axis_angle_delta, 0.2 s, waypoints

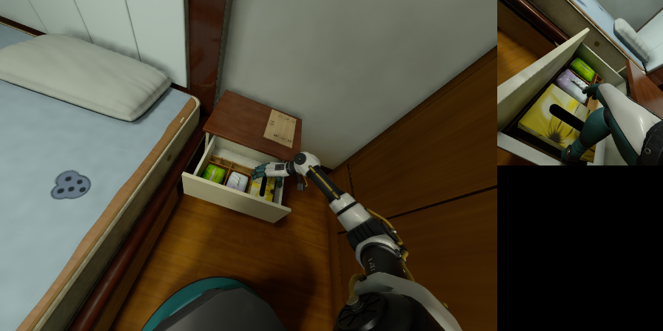R 487 -468 115, -1 2 -100, 67 74 1, 96, tips 15 -20 119, 21 113 120, 4 114 121, -13 115 117, -28 112 97. Base. Head -33 31. Camera 299 -54 766, 37 -47 -80, -48 -84 26

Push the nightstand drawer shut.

position: -0.3 1.0 0.8; rotation: -0.75 0.54 -0.38 6.5; gripper: 9.6; thumb: 0.0 0.0 0.0; index: 0.0 -0.1 0.0; middle: 0.0 0.0 -0.1; ring: 0.0 0.0 0.0; little: 0.0 0.0 0.0
base: 0.0 0.0 0.0
